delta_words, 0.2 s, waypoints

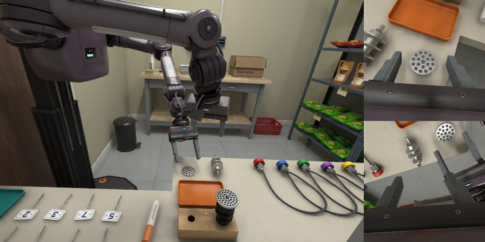R 92 242 473, 16 92 35, -95 4 31, 70. L 41 388 528, 22 66 -72, -96 0 -29, 72. Camera 1220, 2 41 91, 100 -5 0

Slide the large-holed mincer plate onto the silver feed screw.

R right 0 L right 4 down 20 near 10 tipaway 0
